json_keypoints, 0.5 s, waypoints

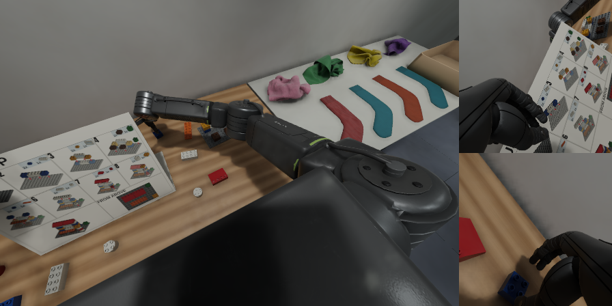R 630 72 57, 0 0 -100, 96 26 0, 44, tips 13 11 104, 20 68 105, 5 68 105, -8 34 55, -18 33 50. L 378 380 318, 0 0 -100, -83 56 0, 3, tips 12 -31 105, 20 -47 106, 5 -47 105, -8 -34 56, -18 -32 50. Base. Camera 113 -28 559, 45 -23 -86, -45 -90 0
{"right": {"points": [629.5, 71.8, 176.6, 598.8, 63.3, 56.5, 660.7, 80.1, 56.7], "thumb": [13.0, 11.0, 104.1], "index": [19.9, 67.8, 105.5], "middle": [5.4, 67.7, 105.4], "ring": [-8.0, 34.0, 55.2], "little": [-17.5, 32.7, 50.1]}, "left": {"points": [377.6, 380.3, 437.5, 367.8, 387.0, 317.6, 387.2, 373.9, 317.5], "thumb": [12.3, -30.9, 104.6], "index": [19.7, -47.2, 105.9], "middle": [5.0, -46.8, 105.3], "ring": [-8.4, -33.6, 55.9], "little": [-18.2, -32.3, 50.4]}, "base": [0.0, 0.0, 0.000]}

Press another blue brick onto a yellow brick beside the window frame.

{"right": {"points": [630.0, 71.6, 152.5, 598.7, 62.5, 32.6, 660.1, 80.0, 32.3], "thumb": [13.0, 11.2, 104.1], "index": [19.4, 67.1, 105.3], "middle": [5.4, 68.4, 105.4], "little": [-18.2, 32.8, 49.4]}, "left": {"points": [377.7, 380.4, 437.4, 368.0, 387.2, 317.4, 387.3, 373.9, 317.4], "thumb": [12.9, -31.7, 104.9], "index": [20.0, -47.9, 105.1], "middle": [4.7, -46.9, 104.9], "ring": [-8.2, -33.6, 55.7], "little": [-18.1, -32.3, 50.5]}, "base": [-0.5, -0.5, 0.000]}
